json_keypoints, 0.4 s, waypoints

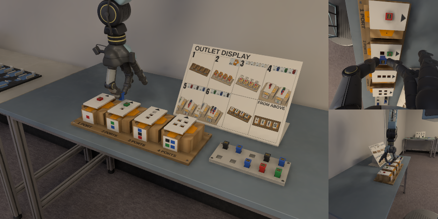R 499 -19 149, 5 2 -100, 97 22 5, 15, tips 0 -21 175, 30 101 174, 0 17 178, -30 107 171. Camera -120 -791 577, 66 60 -46, 68 -74 1
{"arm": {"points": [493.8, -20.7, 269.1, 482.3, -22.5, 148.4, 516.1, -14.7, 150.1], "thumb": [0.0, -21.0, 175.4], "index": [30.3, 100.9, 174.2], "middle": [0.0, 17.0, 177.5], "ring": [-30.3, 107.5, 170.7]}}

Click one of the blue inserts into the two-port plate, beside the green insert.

{"arm": {"points": [495.7, -23.6, 238.2, 491.0, -21.4, 117.9, 510.9, -16.9, 118.9], "thumb": [0.0, -12.2, 172.4], "index": [30.3, 100.5, 174.4], "middle": [0.0, 3.5, 172.6], "ring": [-30.3, 107.7, 170.5]}}
